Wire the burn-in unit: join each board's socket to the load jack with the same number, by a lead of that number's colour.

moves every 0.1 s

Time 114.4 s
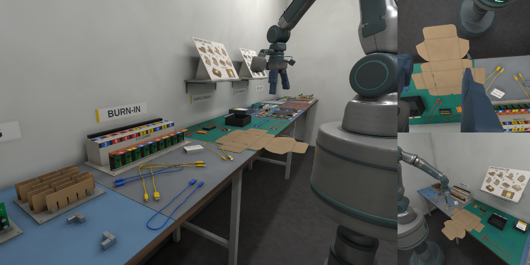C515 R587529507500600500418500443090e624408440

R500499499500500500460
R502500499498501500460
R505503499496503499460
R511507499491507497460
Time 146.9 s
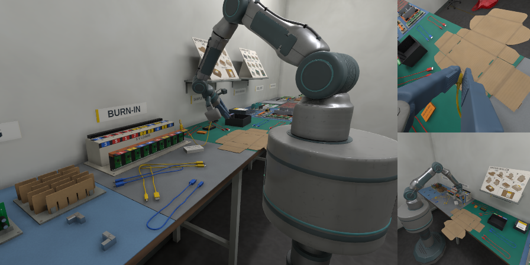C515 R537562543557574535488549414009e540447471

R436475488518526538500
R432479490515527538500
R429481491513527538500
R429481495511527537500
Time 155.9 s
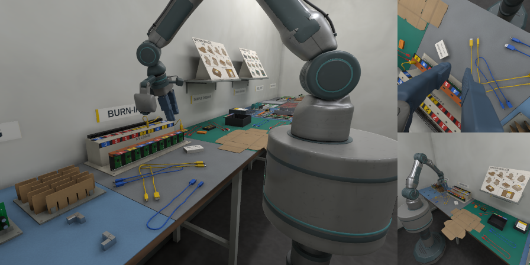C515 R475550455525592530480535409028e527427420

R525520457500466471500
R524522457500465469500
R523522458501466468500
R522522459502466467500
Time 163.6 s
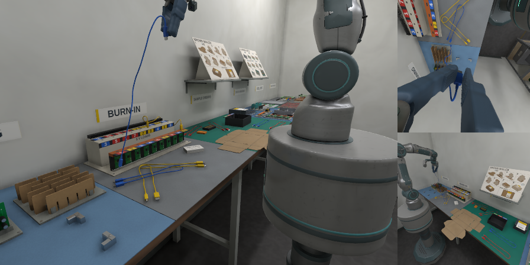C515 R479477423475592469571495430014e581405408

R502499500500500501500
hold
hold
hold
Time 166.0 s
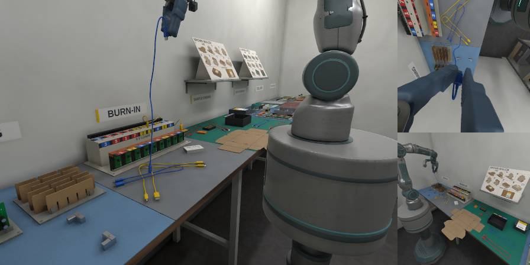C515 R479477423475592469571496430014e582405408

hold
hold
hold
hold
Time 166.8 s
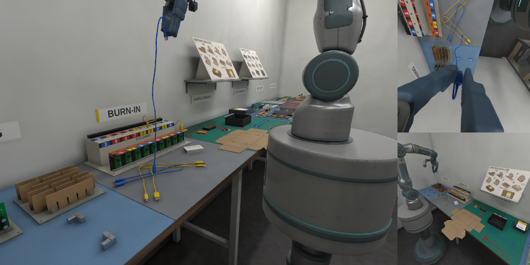C515 R479477423475592469571496430014e582405408

R508506504
R514513509500502500500
R519519514500504500500
R524527519500506500500
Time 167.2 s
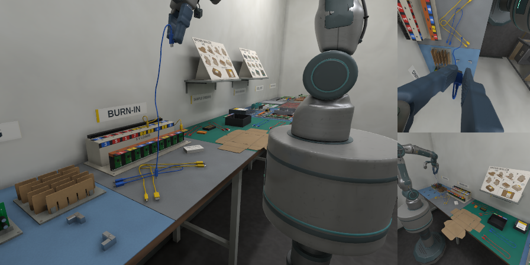C515 R483483427474591469568495427014e584405407

R527532523500508500500
R527536527500511500500
R526538531501513500500
R522542535501517500500
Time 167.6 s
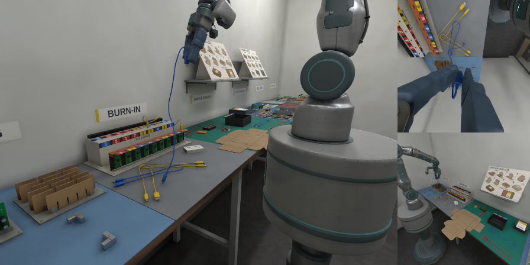C515 R494498439469591473557495418014e587405406

R518544538501520500500
R512545542500522499500
R507546545500522499500
R500546549500522499500
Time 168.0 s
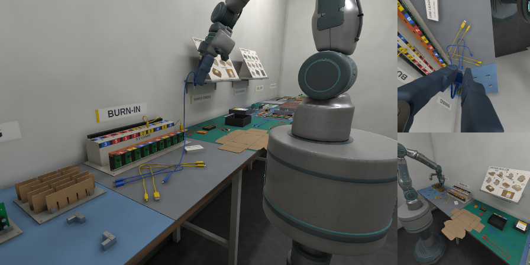C515 R499517456462591483529494405014e580405414

R495545552501522499500
R489543554501522499500
R485541555502521499500
R479539555502520499500
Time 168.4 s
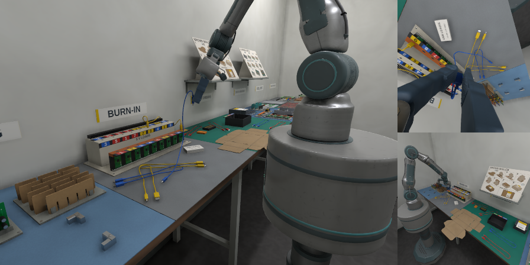C515 R495536479461592494499493400014e566411432

R474538555502520500500
R469536554502519500500
R466534552502518501500
R465532548502516501500
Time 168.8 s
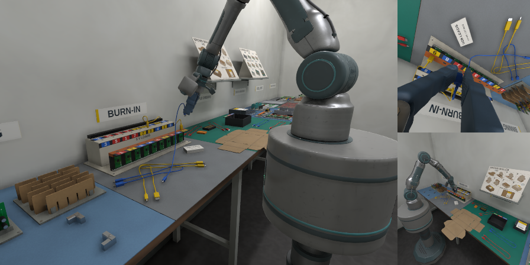C515 R483553502462592506471494404014e551424449

R467531542502514502500
R472527532502511502500
R479523522501507502500
R487517512501504501500
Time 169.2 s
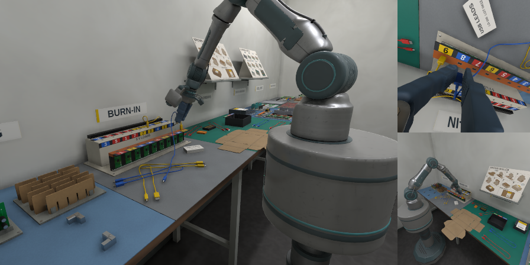C515 R472565516463592513457495410014e540436460

R493514504
R497510500
R499508499
R500504499
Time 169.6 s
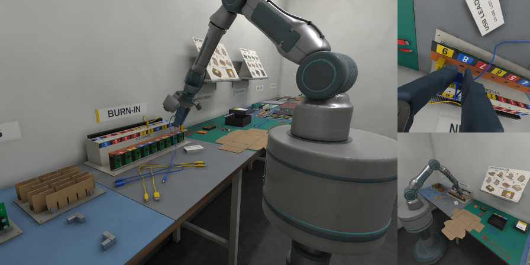C515 R470570518462592514455495411014e538440462

R500502499
hold
R500500499
hold
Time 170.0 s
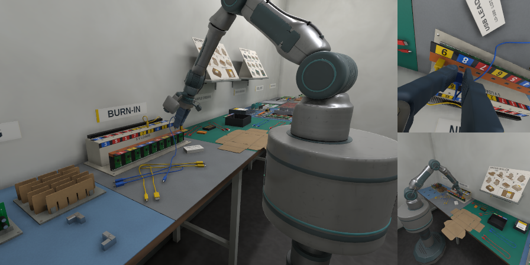C515 R470571518462592514455495411014e537441463

hold
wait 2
R500498498
hold
hold
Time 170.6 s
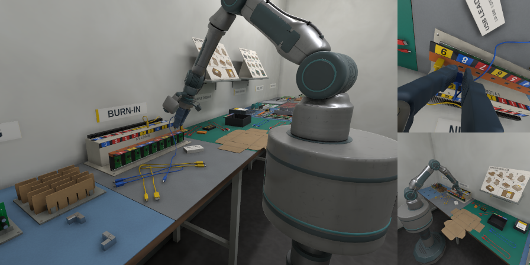C515 R469571518462592514455495411014e537441462

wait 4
R501500498
R502502497
R502503496500501500500
R502503497
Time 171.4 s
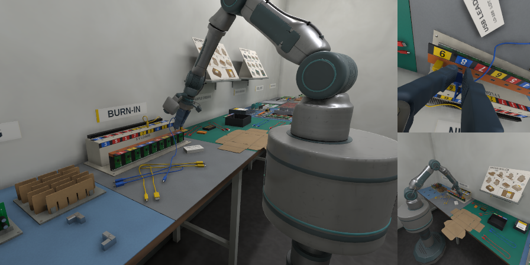C515 R470573517462592514454495411014e537441462

R502503498
R502503499
R500502499
R498502499
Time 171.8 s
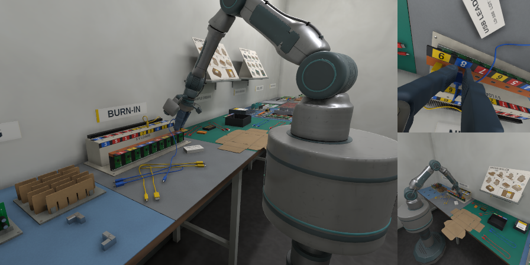C515 R470574517463592514454495411014e537442463

R497503500
R498502499
R499501498
R501500499
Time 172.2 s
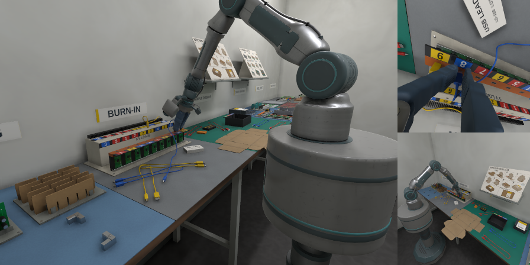C515 R469575517463592515454495411014e536443463

R502501500
hold
R501501499
R501503498
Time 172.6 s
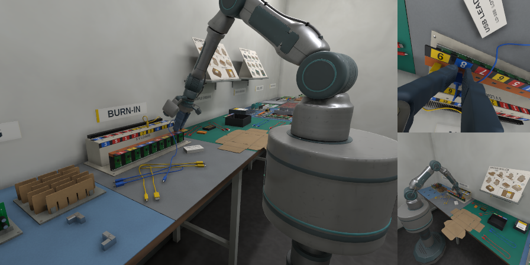C515 R469575517462591514454495411014e536443464

R501505498
hold
R501504499
hold
hold
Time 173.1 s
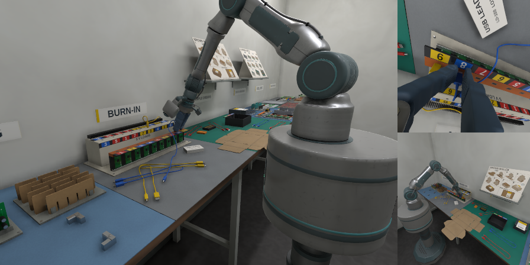C515 R469576517462591515454495411014e536444464

R501504499
R501506499
R501508499
R501509499
R501510499
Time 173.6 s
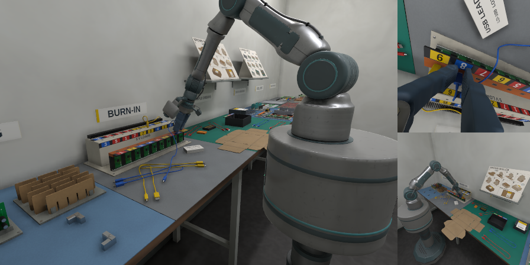C515 R469577517462591515454496411014e535444464

R501511499
R501511498499499499500
R501511498497499496500
R502511497496500493500
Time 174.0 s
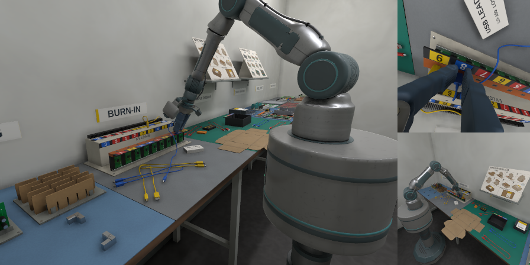C515 R469577517463592514455495411014e535445465

R503512497496500492500
R503512497496500493500
R503512497496500495500
hold
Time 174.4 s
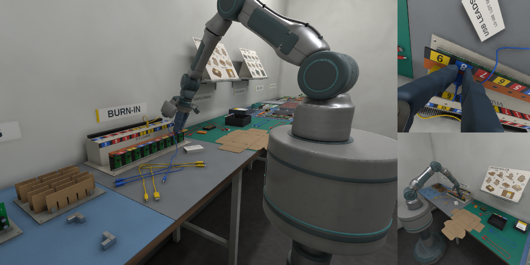C515 R470577517470595511454496411014e533446464

hold
R502506498
R502502498498500498511
R501501498
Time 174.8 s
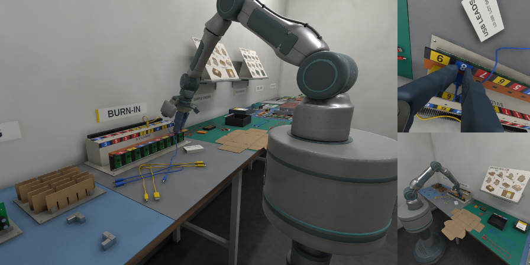C515 R470577517471595510454496411014e534446464

hold
R501500498499500499500
R502499499
R501498499
R501497499
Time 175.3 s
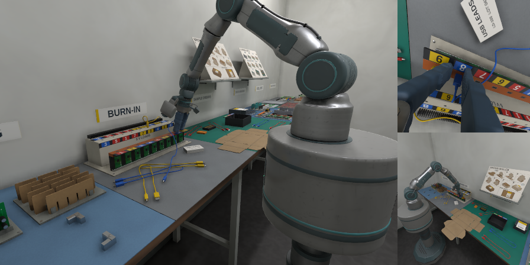C515 R470578517472596509454496411025e533446464

hold
hold
hold
R501497499
R502495498
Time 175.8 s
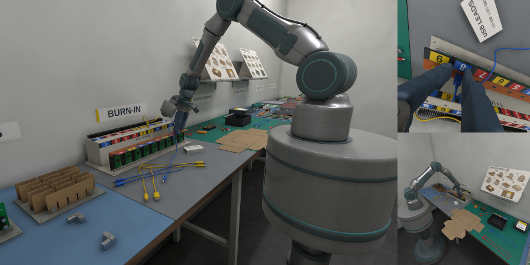C515 R470577517472596509454496411025e534446464

R505490496
R507485492499501500500
R509479485497503500500
R510476476494505501500
